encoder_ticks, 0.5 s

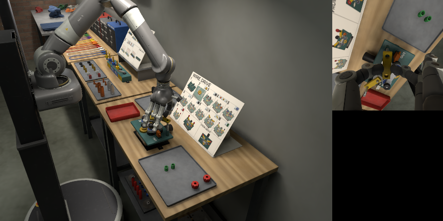R joints -1 42 -40 111 26 49 80, 493 -260 153, -1 0 -100, -91 -42 1, 14, tips 0 -21 158, 30 103 173, 0 16 160, -30 100 174. Torso joints 867. Base. Camera -6 -1231 863, 40 75 -52, 89 -47 1
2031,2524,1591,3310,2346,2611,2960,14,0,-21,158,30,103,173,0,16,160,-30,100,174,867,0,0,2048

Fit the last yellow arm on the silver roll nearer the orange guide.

2046,2546,1610,3311,2377,2583,2950,0,0,-11,153,30,108,170,0,1,152,-30,100,175,867,0,0,2048
